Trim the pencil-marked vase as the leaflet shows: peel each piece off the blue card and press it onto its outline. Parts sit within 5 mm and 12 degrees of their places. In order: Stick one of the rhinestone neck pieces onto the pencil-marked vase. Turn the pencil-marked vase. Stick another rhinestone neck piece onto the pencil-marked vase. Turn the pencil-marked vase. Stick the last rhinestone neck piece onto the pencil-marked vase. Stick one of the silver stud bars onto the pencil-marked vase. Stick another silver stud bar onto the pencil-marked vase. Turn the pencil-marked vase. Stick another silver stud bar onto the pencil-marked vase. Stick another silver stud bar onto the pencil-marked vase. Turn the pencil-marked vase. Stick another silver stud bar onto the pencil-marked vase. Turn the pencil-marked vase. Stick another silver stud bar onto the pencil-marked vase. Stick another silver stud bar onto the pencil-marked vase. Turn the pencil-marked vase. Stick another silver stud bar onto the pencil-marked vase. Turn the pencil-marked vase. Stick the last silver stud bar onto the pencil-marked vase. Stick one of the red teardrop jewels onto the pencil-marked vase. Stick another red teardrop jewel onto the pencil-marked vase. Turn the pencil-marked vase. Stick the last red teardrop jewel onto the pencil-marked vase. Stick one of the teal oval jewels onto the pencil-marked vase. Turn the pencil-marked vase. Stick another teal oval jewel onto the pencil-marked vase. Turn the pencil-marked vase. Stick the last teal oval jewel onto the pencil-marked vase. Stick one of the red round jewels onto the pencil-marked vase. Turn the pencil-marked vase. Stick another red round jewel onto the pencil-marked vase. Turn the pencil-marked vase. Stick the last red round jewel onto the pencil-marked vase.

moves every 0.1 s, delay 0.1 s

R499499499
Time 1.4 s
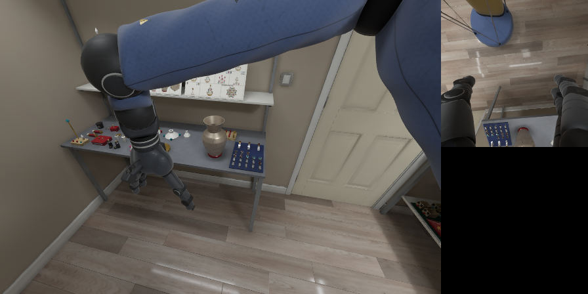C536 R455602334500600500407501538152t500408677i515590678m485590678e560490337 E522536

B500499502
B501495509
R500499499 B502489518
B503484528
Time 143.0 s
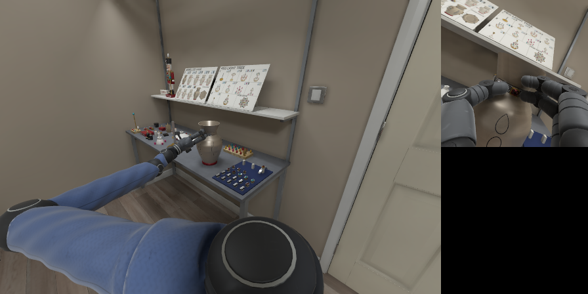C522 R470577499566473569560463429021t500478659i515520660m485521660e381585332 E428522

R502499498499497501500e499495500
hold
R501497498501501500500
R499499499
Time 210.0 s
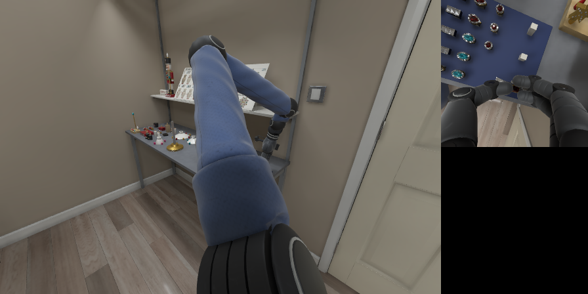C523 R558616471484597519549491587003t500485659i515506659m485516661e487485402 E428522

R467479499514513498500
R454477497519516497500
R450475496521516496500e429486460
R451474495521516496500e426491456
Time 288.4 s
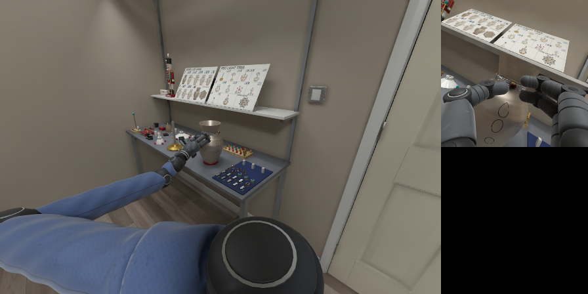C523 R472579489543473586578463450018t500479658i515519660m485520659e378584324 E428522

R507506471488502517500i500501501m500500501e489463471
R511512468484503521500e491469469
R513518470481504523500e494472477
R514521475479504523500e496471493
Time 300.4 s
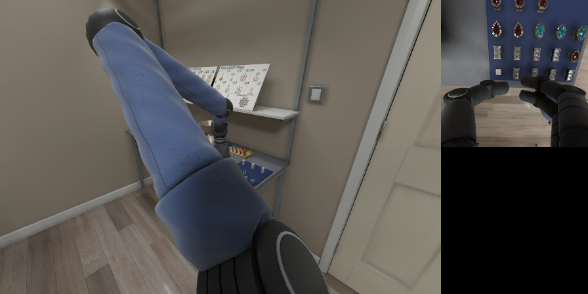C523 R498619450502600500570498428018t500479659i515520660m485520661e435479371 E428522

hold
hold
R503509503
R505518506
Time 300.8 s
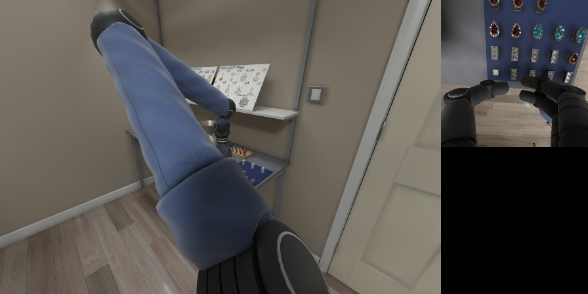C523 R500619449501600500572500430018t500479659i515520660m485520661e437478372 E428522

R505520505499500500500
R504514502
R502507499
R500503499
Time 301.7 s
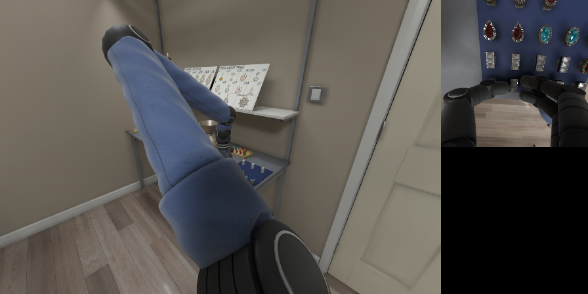C523 R502628451501600499572499430018t500479659i515520660m485520661e438484378 E428522

Rt500505500i500495500
Rt500504500i500495500m500495500
Rt500499500i500495500m500495500
Rt500498500i500495500m500495500
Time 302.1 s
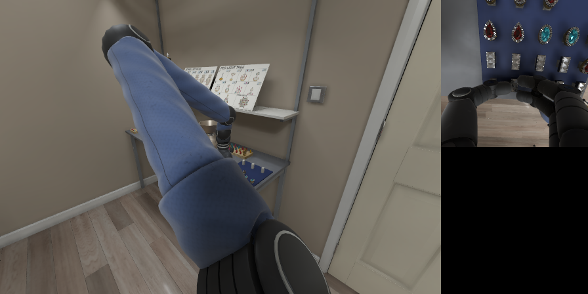C523 R502628451501600499572499430007t500484659i515514660m485514660e438484378 E428522

Rt500501499i500499499m500499499
Rt500504498i500498498m500498498
Rt500506496i500497497m500497497
R501499499t500506497
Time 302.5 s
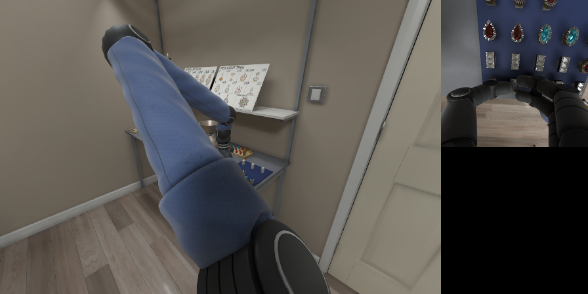C523 R502628451501600499572499430007t500483659i515513660m485513660e438484378 E428522

R501498498t500507497i500495498m500495498
R501495498501500500500
R499490498
R497483496
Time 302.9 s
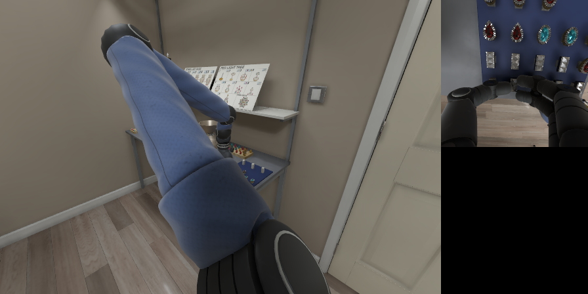C523 R502627451501600500572499430006t500484659i515513660m485513660e438484378 E428522

R495477494501498500500
R497475497507492500500e494490485
R500475502513486501500
R502475505517481502500
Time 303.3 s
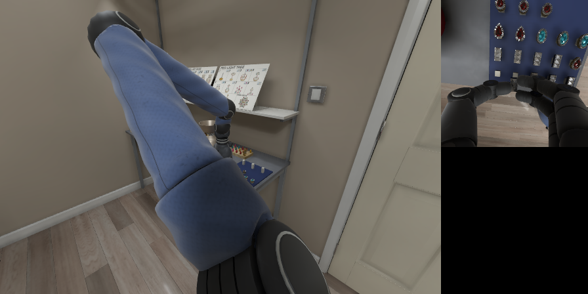C523 R500620450501600504575502434006t500484659i515513660m485513660e436479372 E428522

R503475506519479502500
R504475507520479501500
R505475507521479501500
R506476508521480502500e519485501
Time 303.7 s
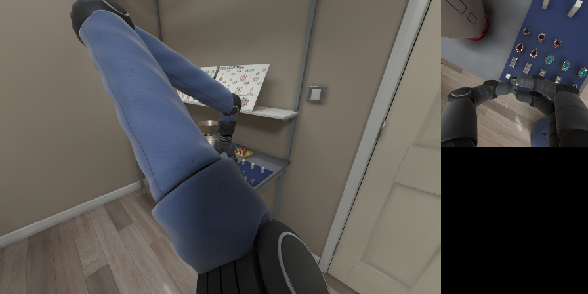C523 R501608454492595532591519464006t500484659i515513660m485513660e434475365 E428522

R507478509521480502500e530483507
R507479510522480501500e536484512
R506480511523481501500e542485517
R505481514523482501500e550487522
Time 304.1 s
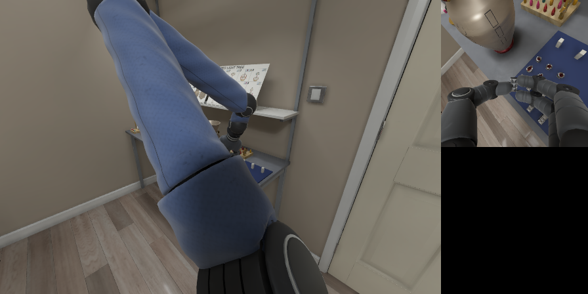C523 R503600459480583552596526495006t500484659i515513660m485513660e444467366 E428522

R504483517523482501500e558490526
R503485521524482500500e563495529
R500486524524482499500e565500532
R495487530525483498500
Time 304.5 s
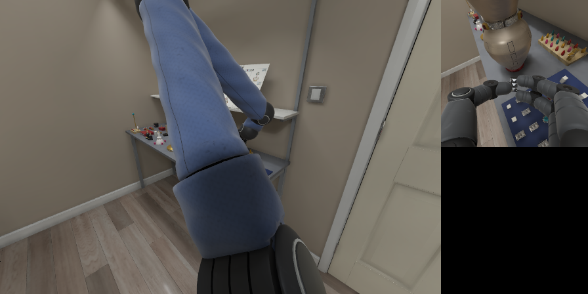C523 R503593468462561570592521532006t500484659i515513660m485513660e464461374 E428522

R491489534524484497500e560511533
R489492533521488497500e562507524
R489494528516491498500e553505517
R493495515509495499500e532505511
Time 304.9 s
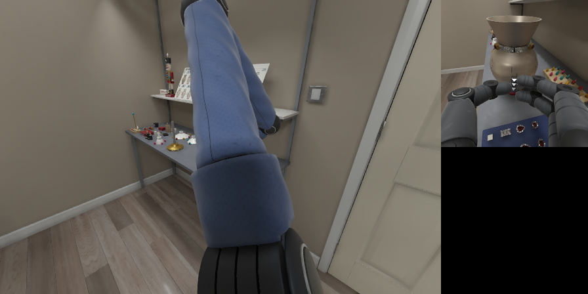C523 R500589480451543576585505553006t500484659i515513660m485513660e487463383 E428522

R496497505
hold
hold
R495506506
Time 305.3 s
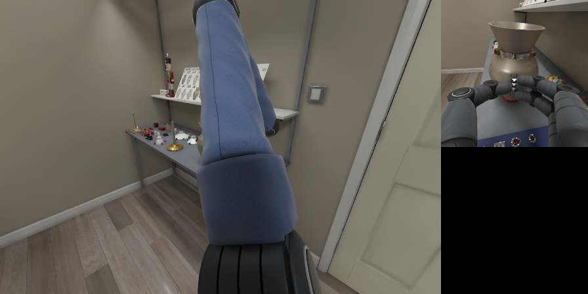C523 R498588484448537577583499556006t500484659i515513660m485513660e495463385 E428522

R489512513
R488512515
R492506511
R495501506
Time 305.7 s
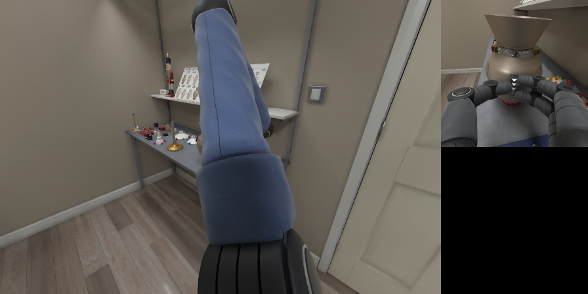C523 R494593490447537577582500557006t500484659i515513660m485513660e493466388 E428522

R497500504
hold
hold
hold
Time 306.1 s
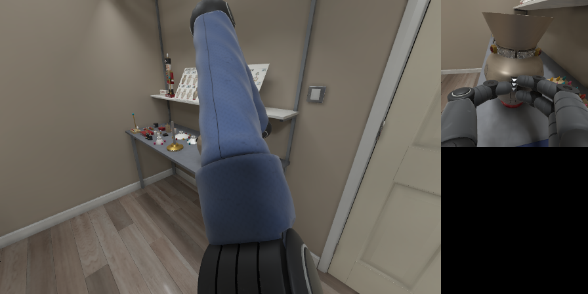C523 R493593491448537577583500556006t500484659i515513660m485513660e492467389 E428522

R500499499
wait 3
R499499500t500504497i500497498m500497498
R498500501499500501500t500501500i500499500m500499500
R498500501500499501500t500499500i500501500m500501500
R499499499500499500500t500497500i500503500m500503500
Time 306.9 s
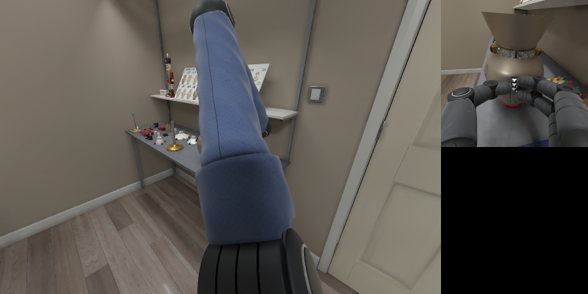C523 R492593492447537576583501556007t500484659i515513660m485513660e492467389 E428522

R502498497t500496500i500504500m500504500
R504495492t500493500i500507500m500507500
R510491485t500494500i500508500m500507500
R513489481i500506500
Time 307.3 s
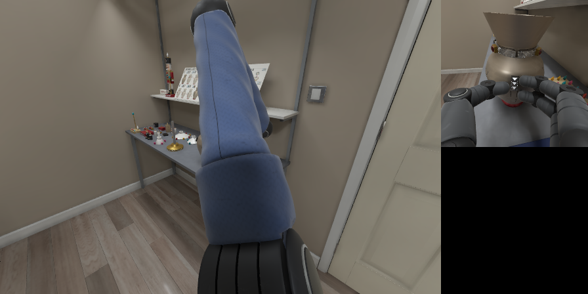C523 R493593489447537576582500557018t500478659i515519660m485519660e492467389 E428522

R510492486t500499500i500503500
hold
hold
hold
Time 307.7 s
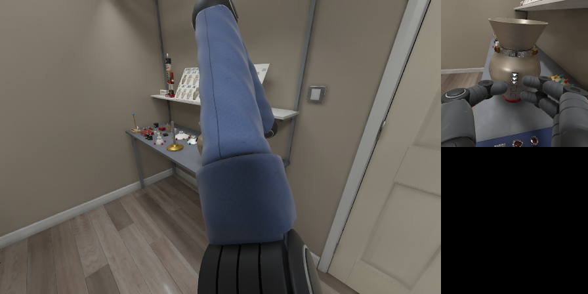C523 R496590485447537576582500557024t500476659i515523660m485522660e494465387 E428522

R499489497498504502500t500497500i500503500m500504500
R498478494495509505500t500488500i500512500m500512500e478484480
R494466492491514508500t500485506i500519512m500520512e459476465
R493462493487518510500t500480516i500520516m500520516e443475455
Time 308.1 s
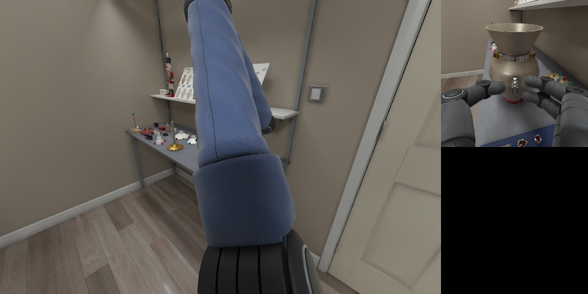C523 R496586484451539578586507550038t500469659i515530661m485530661e489462382 E428522

R492462496485521511500t500473516i500524514m500524514e433480450
R492465498485522511500t500471511i500525507m500525507e433487450
R492468501484522510500t500471503i500523502m500523502e435495452
R492470503484523510500t500476500i500520501m500519501e441500456
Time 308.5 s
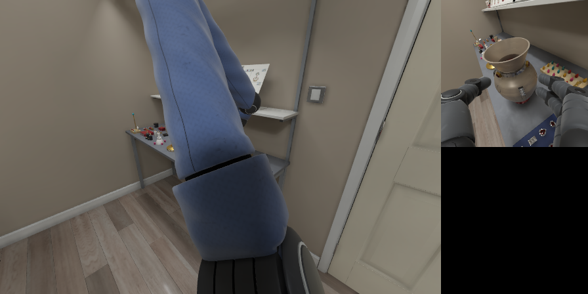C523 R493572484467549581593529520102t500436678i515561678m485561678e467452362 E428522

R492472505484524509500t500485499i500516500m500517500e449504462
R491475507483524509500t500494500i500512500m500512500
R491479509483524509500t500498500
R492482511483524509500
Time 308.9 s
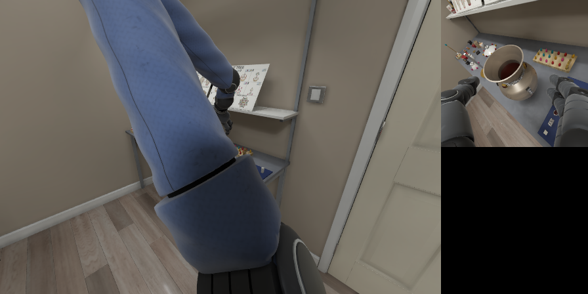C523 R490561486485564575588543481141t500417677i515581678m485581679e448451345 E428522

R492484512484523508500e491505498
R492486513484523508500e501503506
R492488514484524508500e508502514
R492490515484524508500
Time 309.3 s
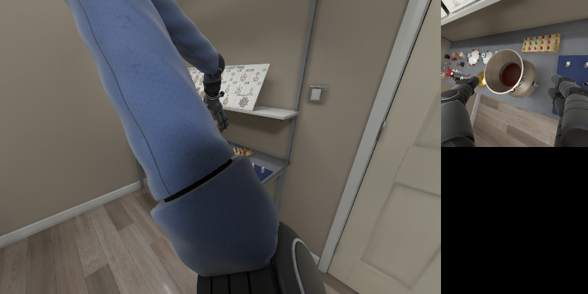C523 R487556491499579561570544444143t500416677i515582678m485582678e444452342 E428522

R493493515485524508500
R494495515485524509500
R494497516485524509500
R495498516485523508500
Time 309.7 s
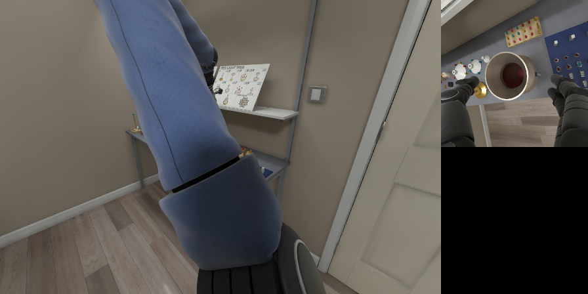C523 R484554498507591540539535415143t500416677i515582678m485582678e452452350 E428522

R496500516485523508500
R497501516486524508500
R497503516486525508500
R497504515486524508500
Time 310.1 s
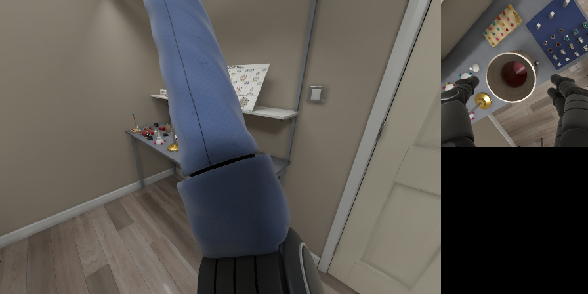C523 R482556504507598517504517402143t500416677i515582678m485582678e470453366 E428522

R498503512489521507500
R500502508492516505500
R499500502495509503500
hold
